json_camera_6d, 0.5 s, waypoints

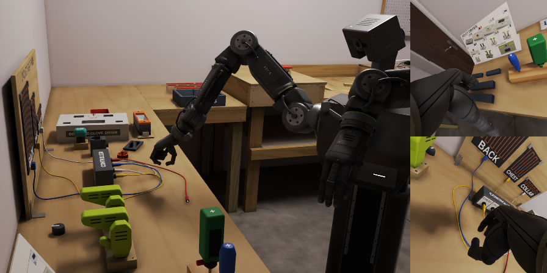R -143 100 1418, -4 95 31, -100 -6 7, 7, tips 15 25 91, 15 53 91, 5 37 62, -8 34 55, -18 33 50. L 241 100 777, -3 95 31, 58 -23 78, 81, tips 13 10 103, 18 -89 104, 3 -90 105, -11 -90 102, -24 -88 86. Base. Camera 628, 3 -95 -31
{"right": {"position": [-0.143, 0.100, 1.418], "rotation": [-0.089, 0.305, -0.948, -0.995, -0.062, 0.073], "gripper": 0.007, "thumb": [0.015, 0.025, 0.091], "index": [0.015, 0.053, 0.091], "middle": [0.005, 0.037, 0.062], "ring": [-0.008, 0.034, 0.055], "little": [-0.018, 0.033, 0.050]}, "left": {"position": [0.241, 0.100, 0.777], "rotation": [-0.813, -0.205, 0.545, 0.582, -0.230, 0.780], "gripper": 0.081, "thumb": [0.013, 0.010, 0.103], "index": [0.018, -0.089, 0.104], "middle": [0.003, -0.090, 0.105], "ring": [-0.011, -0.090, 0.102], "little": [-0.024, -0.088, 0.086]}, "base": [0.000, 0.000, 0.000]}

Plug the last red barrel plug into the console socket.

{"right": {"position": [-0.144, 0.101, 1.417], "rotation": [-0.089, 0.305, -0.948, -0.995, -0.060, 0.074], "gripper": 0.007, "thumb": [0.015, 0.026, 0.091], "index": [0.015, 0.053, 0.091], "middle": [0.005, 0.037, 0.063], "ring": [-0.008, 0.034, 0.055], "little": [-0.018, 0.033, 0.050]}, "left": {"position": [0.240, 0.102, 0.776], "rotation": [-0.813, -0.204, 0.546, 0.582, -0.232, 0.780], "gripper": 0.081, "thumb": [0.013, 0.010, 0.103], "index": [0.018, -0.089, 0.104], "middle": [0.003, -0.090, 0.105], "ring": [-0.011, -0.090, 0.102], "little": [-0.024, -0.088, 0.086]}, "base": [0.081, 0.079, -0.225]}
